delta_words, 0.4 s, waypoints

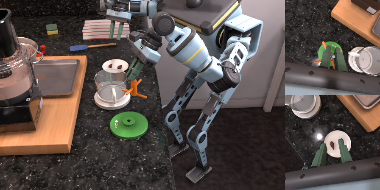R -134 625 1312, -19 89 -41, -91 0 42, 30. L -41 556 858, -52 82 -24, -41 1 91, 11. Base. Camera 801, 0 60 80, 100 0 0

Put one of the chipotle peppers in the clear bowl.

R near 1 L near 1 tipaway 0 close 11 B494462522
